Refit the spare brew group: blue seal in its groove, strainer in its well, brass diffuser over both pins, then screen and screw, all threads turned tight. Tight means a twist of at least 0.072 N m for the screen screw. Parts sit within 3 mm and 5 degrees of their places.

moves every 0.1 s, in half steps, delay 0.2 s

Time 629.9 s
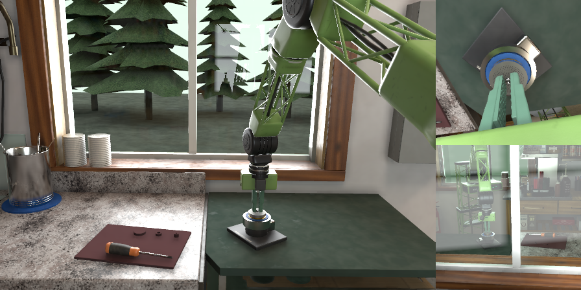C513 R535622526500600500600500504009e555464462

hold
hold
R500500500500508500500
R500500500500538500500
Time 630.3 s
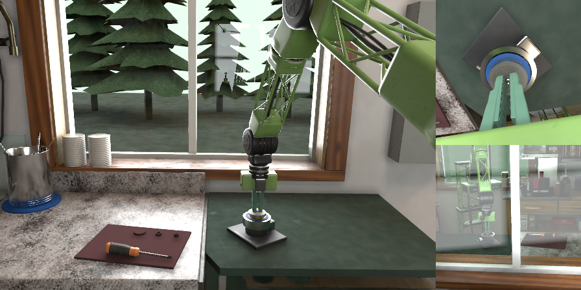C513 R535622526500600500600500504008e555464462

R500498500500566500500
R500498500500580500500
R500498500500582500500
R500498500500582500500
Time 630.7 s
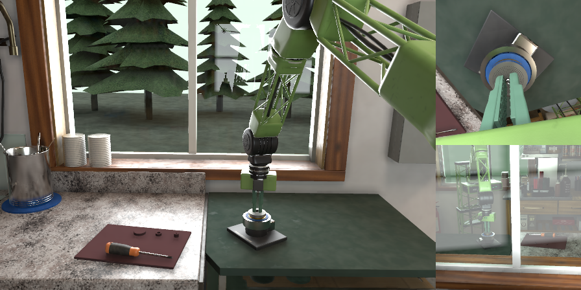C513 R535622526500600500598500479008e555464462

R500498500500582500500
R500498500500582500500
R500498500500582500500
R500498500500582500500
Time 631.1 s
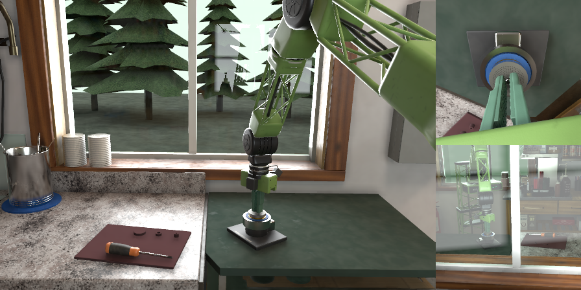C513 R535622526500600500568500427008e555464462

R500498500500582500500
R500498500500582500500
R500498500500582500500
R500498500500582500500
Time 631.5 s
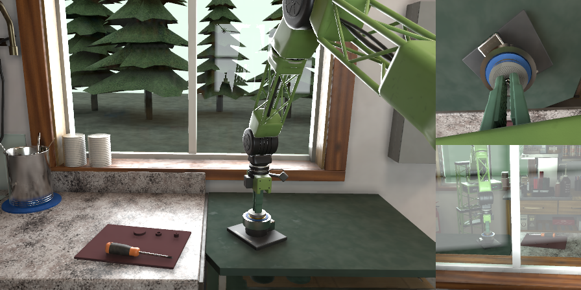C513 R535622526500600500514500401008e555464462

R500498500500582500500
R500498500500582500500
R500498500500582500500
R500498500500582500500
